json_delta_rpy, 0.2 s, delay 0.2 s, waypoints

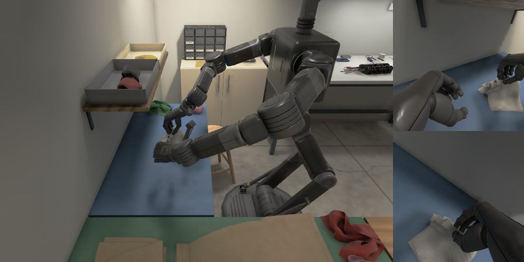R 539 58 890, 6 0 -100, 99 -11 6, 1, tips 16 43 122, 21 58 125, 4 58 124, -13 55 122, -27 56 109. L 535 263 930, -9 -64 -76, -96 25 -10, 23, tips 15 -27 124, 21 -65 126, 4 -66 125, -13 -67 121, -28 -68 109. Base. Camera 430 1033 1538, -1 -84 -55, -100 1 0

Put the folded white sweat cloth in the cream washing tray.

{"right": {"position": {"x": -10.4, "y": -9.9, "z": 58.2}, "rotation": {"roll": 0.0, "pitch": 1.1, "yaw": -0.4}, "thumb": {"thumb_x": 0.1, "thumb_y": 5.7, "thumb_z": -2.1}, "index": {"index_x": -0.2, "index_y": -5.2, "index_z": -2.1}, "middle": {"middle_x": 0.2, "middle_y": -2.5, "middle_z": -1.0}, "ring": {"ring_x": 0.0, "ring_y": -0.3, "ring_z": -0.1}, "little": {"little_x": 0.2, "little_y": 0.4, "little_z": 0.0}}, "left": {"position": {"x": 0.0, "y": 0.2, "z": -0.2}, "rotation": {"roll": -0.1, "pitch": 0.2, "yaw": 0.3}, "grip": 0.25, "thumb": {"thumb_x": -0.1, "thumb_y": -0.2, "thumb_z": 0.0}, "index": {"index_x": 0.1, "index_y": -0.9, "index_z": 0.0}, "middle": {"middle_x": 0.0, "middle_y": 0.1, "middle_z": 0.0}, "ring": {"ring_x": 0.0, "ring_y": 0.1, "ring_z": 0.0}, "little": {"little_x": 0.1, "little_y": -0.7, "little_z": 0.0}}, "base": {"forward": 0.4, "left": 0.0, "turn_left": 0.0}}
